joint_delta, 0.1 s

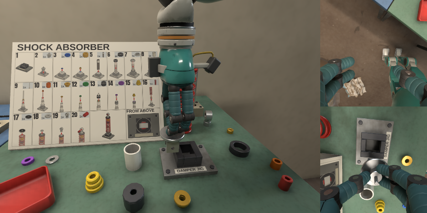R joints 81 76 -77 126 -94 77 90, 373 -238 114, 0 0 -100, -92 38 0, 9, tips 0 -13 145, 12 12 146, -12 15 147. L joints 82 96 -43 129 -65 100 -32, 319 301 311, 0 0 -100, 0 -100 0, 60, tips 0 39 145, 12 -38 146, -12 -38 146. Torso joints 471. Base. Head -38 25. Camera 181 -56 275, 72 -56 -42, -61 -79 0

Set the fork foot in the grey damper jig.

R489521501499508493476491t500518491i500486494m500481492 L500500500500500500500501t500500500i500500500m500500500 B500500500
